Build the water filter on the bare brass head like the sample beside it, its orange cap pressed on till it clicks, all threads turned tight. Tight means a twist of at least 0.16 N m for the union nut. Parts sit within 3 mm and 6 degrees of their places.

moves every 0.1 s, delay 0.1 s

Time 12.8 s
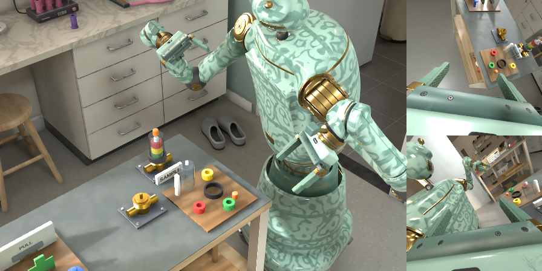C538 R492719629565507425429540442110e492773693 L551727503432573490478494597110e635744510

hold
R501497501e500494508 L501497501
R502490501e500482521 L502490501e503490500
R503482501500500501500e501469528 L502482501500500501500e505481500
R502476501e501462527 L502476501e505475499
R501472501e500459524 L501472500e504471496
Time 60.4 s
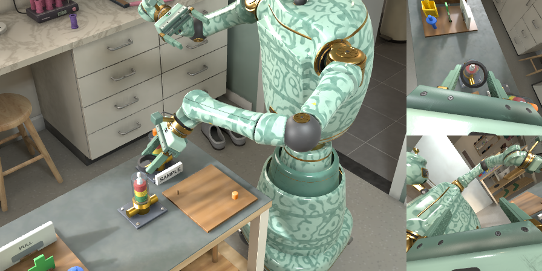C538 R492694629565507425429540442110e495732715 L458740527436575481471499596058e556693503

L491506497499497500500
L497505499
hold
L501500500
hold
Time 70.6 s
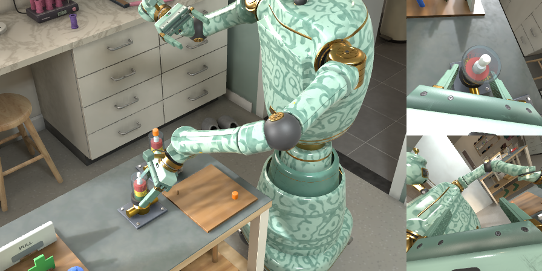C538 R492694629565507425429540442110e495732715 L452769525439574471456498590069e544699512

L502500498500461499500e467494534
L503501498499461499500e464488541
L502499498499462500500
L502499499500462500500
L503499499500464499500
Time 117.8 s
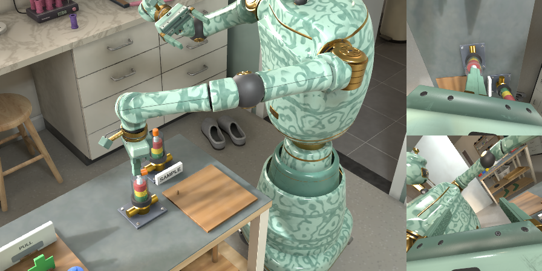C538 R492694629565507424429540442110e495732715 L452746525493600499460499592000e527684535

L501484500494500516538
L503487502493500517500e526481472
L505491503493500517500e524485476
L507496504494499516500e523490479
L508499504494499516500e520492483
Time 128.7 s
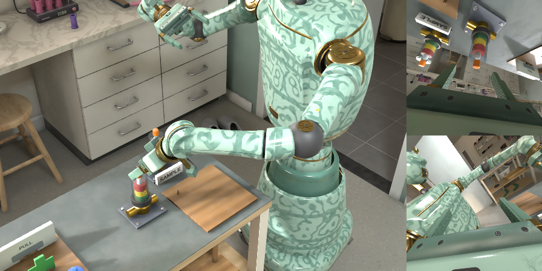C538 R492694629565507425429540442110e495732715 L460737523445574538444500417080e564696499

L532477492
L526482493
L519489495
L511493497
L505496499
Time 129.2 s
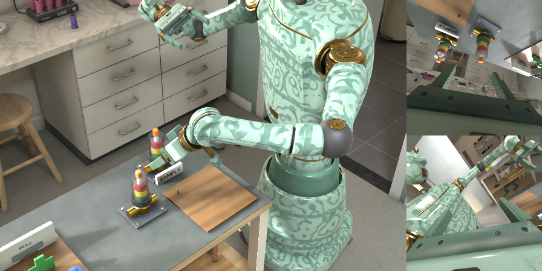C538 R492694629565507425429540442110e495732716 L473728520444574538444500417080e575692495

L502499500
hold
hold
hold
hold
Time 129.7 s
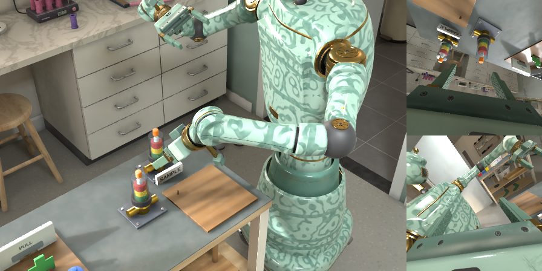C538 R492694629565507425429540442110e495732715 L474727519445574538444501417080e576692494

hold
hold
hold
hold
hold
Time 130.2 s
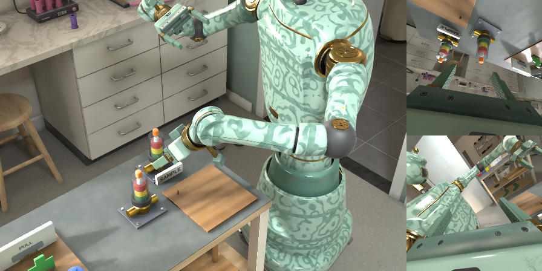C538 R492694629565507425429540442110e495732716 L474727519445574538444501417080e576692494

done
